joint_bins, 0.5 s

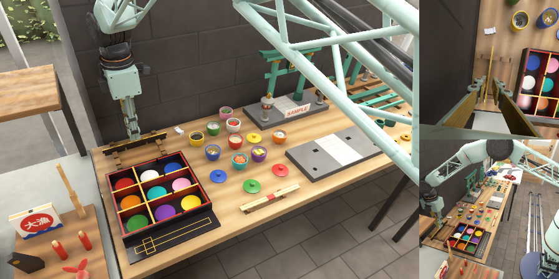R joints 77 64 62 0 54 103, 262 -979 877, 0 1 -100, -1 100 1, 20. Torso joints 188. Base. Camera 349 -229 1468, -33 -68 -66, -90 43 1

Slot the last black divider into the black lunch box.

128 128 127 128 129 128 29 128 128 128 128
